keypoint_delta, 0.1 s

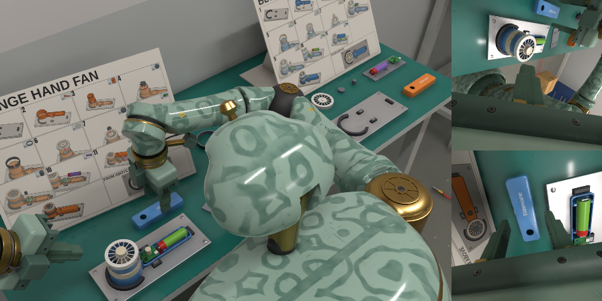R -143 794 666, 0 100 0, 64 0 -77, 52. L -251 691 461, 54 70 46, 54 -71 44, 0. Base. Camera 848, 0 70 71, 100 0 0

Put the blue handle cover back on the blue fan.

R498510501500499499500499499 L500500500503497502498503498 B500500500
